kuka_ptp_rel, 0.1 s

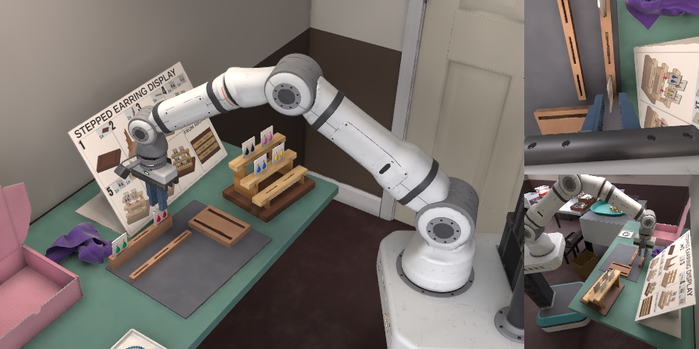R joints 17 49 73 0 58 -73, 692 -195 98, 0 0 -100, 83 -56 0, 21. Torso joints 482. Base. Camera 387 1021 1111, 4 -80 -60, -100 -4 -1

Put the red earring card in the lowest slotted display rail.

PTP_REL {A1 0.01, A2 0.19, A3 0.13, A4 0.00, A5 -0.29, A6 0.07}
GRIP(0.0)
